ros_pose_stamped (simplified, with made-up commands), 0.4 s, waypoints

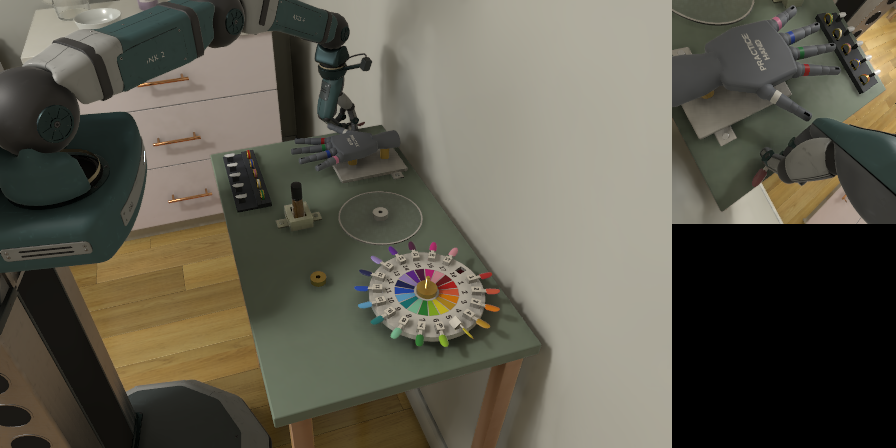R 548 501 822, 53 28 -80, -71 -37 -60, 0, tips 45 51 116, 20 48 121, 5 33 82. Base. Camera 374 -697 1517, 9 76 -64, 99 -13 -2
pose: {position: {x: 0.5481, y: 0.5011, z: 0.8224}, orientation: {x: -0.811, y: 0.492, z: -0.165, w: 0.272}}
gripper: {position: 0.0000}
thumb: {thumb_x: 0.0451, thumb_y: 0.0506, thumb_z: 0.1159}
index: {index_x: 0.0201, index_y: 0.0477, index_z: 0.1212}
middle: {middle_x: 0.0055, middle_y: 0.0331, middle_z: 0.0822}
base: {forward: 0.0000, left: 0.0000, turn_left: 0.000}

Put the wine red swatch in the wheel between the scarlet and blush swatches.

pose: {position: {x: 0.5439, y: 0.4768, z: 0.8760}, orientation: {x: -0.741, y: 0.591, z: -0.199, w: 0.249}}
thumb: {thumb_x: 0.0434, thumb_y: 0.0514, thumb_z: 0.1158}
index: {index_x: 0.0201, index_y: 0.0471, index_z: 0.1210}
middle: {middle_x: 0.0054, middle_y: 0.0337, middle_z: 0.0818}
base: {forward: 0.0002, left: 0.0000, turn_left: 0.000}
